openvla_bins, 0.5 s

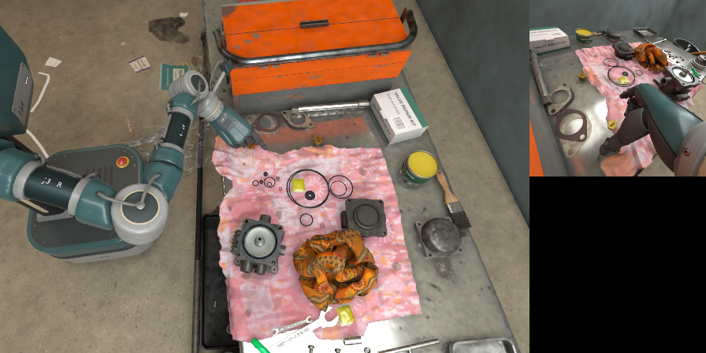R -42 -121 915, 29 12 95, 68 68 -29, 72, tips 15 -12 123, 15 106 124, 6 43 74, -10 40 66, -21 39 60. Camera 862, 2 -41 -91

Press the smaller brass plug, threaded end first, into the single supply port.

127 133 136 128 129 131 133 128 140 129 128 115 129 128 128 128 128 128 128 128 128 128
